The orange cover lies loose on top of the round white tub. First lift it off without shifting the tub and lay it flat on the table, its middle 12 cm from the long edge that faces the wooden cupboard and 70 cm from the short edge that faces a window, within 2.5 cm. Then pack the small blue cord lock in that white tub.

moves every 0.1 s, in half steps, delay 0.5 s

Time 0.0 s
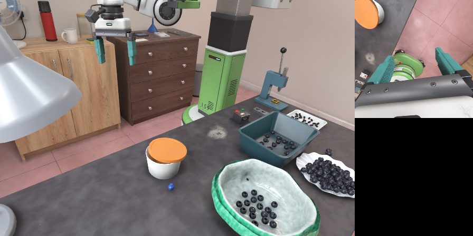C532 R458557422505600492402506518094e405497492

hold
R509508496498496503500
R524520491498492508500
R544536485494486513500
R560550478492478521500
R551542482491480518500e515504418
R527520491e504526455
R506504499499498502500e492542486
R503500499500498500460e491548492
R522520490495488511460e508528453
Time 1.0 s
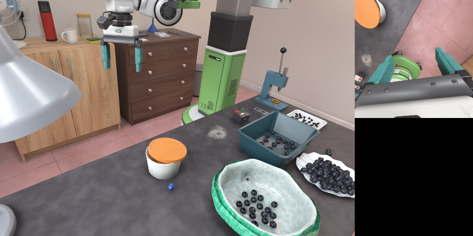C532 R464562420499599490401500510094e406496486

R550544479490474524460e536504400
R569558472486464534460e560492363
R569556472485462536468
R565550474484460537500
R561546474484460537500e604486372
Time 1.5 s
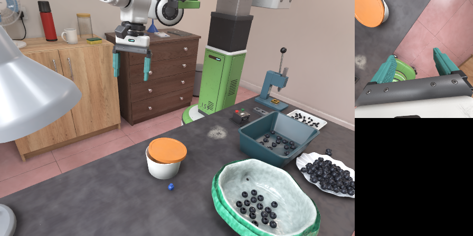C532 R470567418493599486400493502081e407503474

R555542475484460537500e613494384
R552538476484460537500e615508397
R551536477485460536500e620522412
R551534477485460536500e614528425
R549532478484460537500e609544438
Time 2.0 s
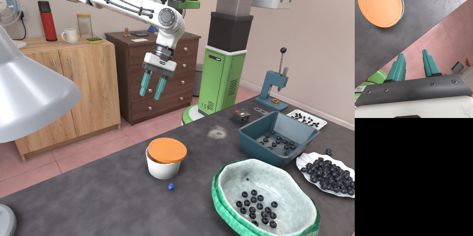C532 R486581411471590468411462474036e422503442

R548532480484460537500e607546448
R546530482485460536500
R544526482486462534500e593536470
R536522487488468528500e563546482
R527516491490478520500e531548491
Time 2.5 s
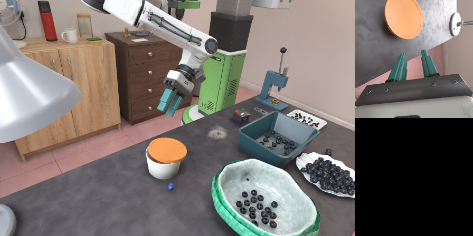C532 R499591404460572444443432454035e452505417

R515508495495488511500e509532496
hold
hold
R500500500500500500500
R500500500
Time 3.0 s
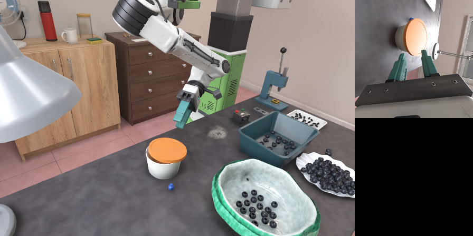C532 R510598400463552423481415451035e476517407

R498504496
R494516487503500499500
R488528478506500499500e494490501
R484534472507500497500e492488502
R487532471505500496500e494486501
R488524474504500498500e494490501
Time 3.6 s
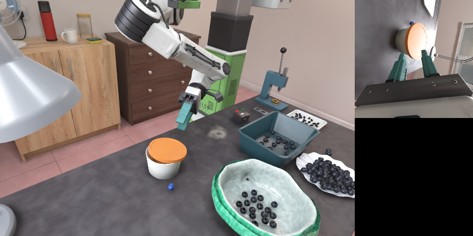C532 R511599399464550421486414452035e478521406

R491518480503500499497
R491514480
R492512486
R495506492
R499502497500500500497
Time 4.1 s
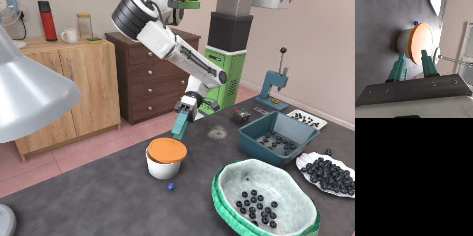C532 R508606393465554423484416448035e476519407

hold
R502498501500500500497
hold
R500498500500500500497
R500500500
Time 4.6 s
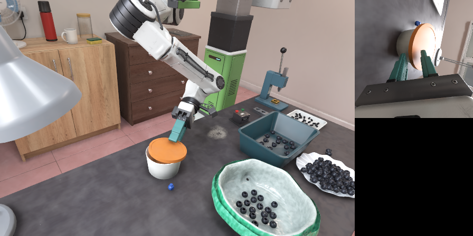C532 R506609389465554424484416448029e475519407

R500500500500500500497
hold
R499500502500500500497
hold
hold
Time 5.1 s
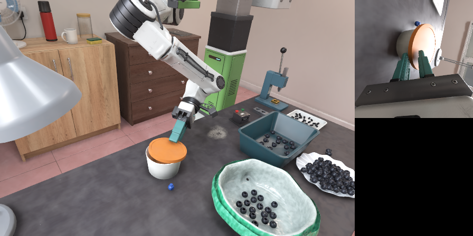C532 R507609389465554424484416448023e475519407

R500488500
R500478500
R501470498
R499470497501500498497
R499468494
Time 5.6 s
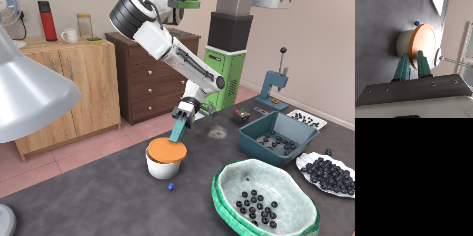C532 R506609389465554424484416448020e475519407

R495466492
R496466491
R496466491
R495462492500500500497
R497454493
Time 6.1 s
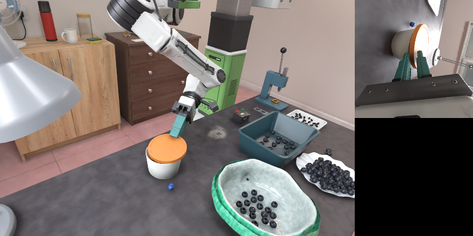C532 R506603389465555424483417448018e473514408

R499456497500500500497
R500472500
R500490500499500502497
hold
hold
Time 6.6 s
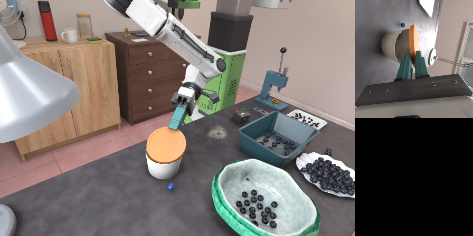C532 R505594387465555424483417447012e470505410

hold
hold
Re483518501
Re470534503
R501498503e467536503
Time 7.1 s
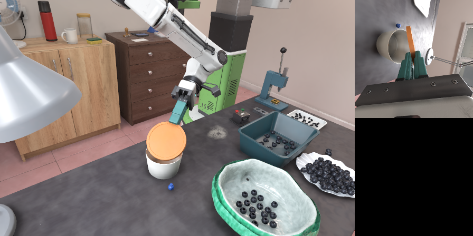C532 R505589386465554424484416448009e469500411

R512494515501496498500e493510500
R527492533505492496500e514494497
R544488555509486494500
R556486569511484493500e541482490
R562488578513482494500e564476488
R564498579513482494500e554510484
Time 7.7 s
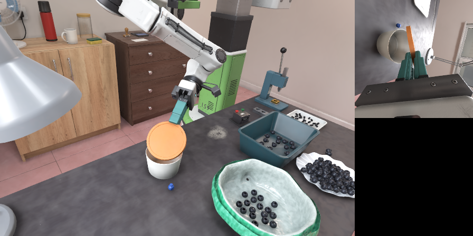C532 R506589387465554424484416448009e464505412

R557520572511484493500e528568482
R547540561509486494500e510606483
R538554549508490495500
R532562540505492496500e525594494
R523556531504494498500e527570498
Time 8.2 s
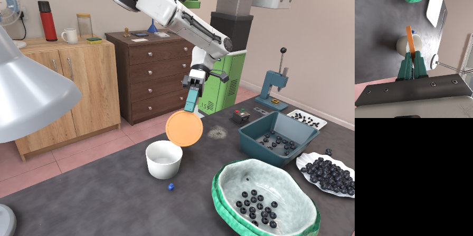C532 R519586403479563425487422438009e473502410

R516546524e531540495
R510534511501498498500e525514497
R504526505501498498519
R501516503
hold
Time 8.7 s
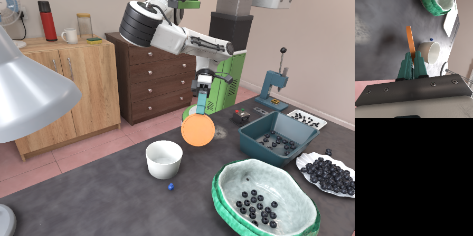C532 R530598417489569428490427432009e480523406

hold
hold
hold
hold
hold
